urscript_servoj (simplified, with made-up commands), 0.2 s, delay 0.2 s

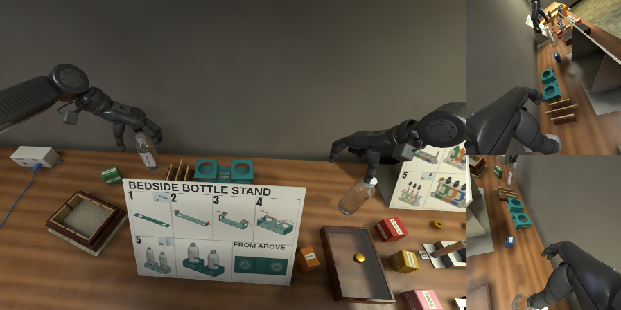R joints 104 80 -115 113 93 -47 -4, 403 -327 214, -10 -1 -99, 81 58 -9, 85, tips 15 -3 125, 24 96 125, 6 97 125, -10 40 67, -21 39 59. L joints 85 52 -92 76 121 -68 -61, 503 263 214, -7 2 -100, -20 98 3, 84, tips 15 3 124, 24 -96 126, 6 -96 125, -10 -40 66, -22 -39 60. Torso joints 384. Base. Camera 69 -2 672, 64 -2 -76, -2 -100 0
right: servoj([1.8228, 1.3937, -2.0086, 1.9734, 1.6264, -0.8229, -0.0732])
right: rq_move(29)
right: set_thumb([0.015, -0.003, 0.125])
right: set_index([0.024, 0.096, 0.125])
right: set_middle([0.006, 0.097, 0.125])
right: set_ring([-0.010, 0.040, 0.067])
right: set_little([-0.021, 0.039, 0.059])
left: servoj([1.4827, 0.9087, -1.5987, 1.3267, 2.1102, -1.1793, -1.0721])
left: rq_move(31)
left: set_thumb([0.015, 0.003, 0.124])
left: set_index([0.024, -0.096, 0.126])
left: set_middle([0.006, -0.096, 0.125])
left: set_ring([-0.010, -0.040, 0.066])
left: set_little([-0.022, -0.039, 0.060])
set_torso([0.384])
set_base([0.000, 0.000, 0.0000])

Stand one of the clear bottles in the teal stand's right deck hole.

right: servoj([1.8190, 1.5802, -1.9736, 1.8967, 1.8444, -0.8531, -0.5603])
right: set_index([0.024, 0.097, 0.125])
right: set_ring([-0.010, 0.041, 0.066])
left: servoj([1.4848, 0.7182, -1.5740, 0.8645, 2.1980, -1.3521, -1.4265])
left: rq_move(32)
left: set_index([0.024, -0.097, 0.125])
left: set_little([-0.021, -0.038, 0.059])
set_torso([0.382])
set_base([0.000, 0.000, 0.0002])
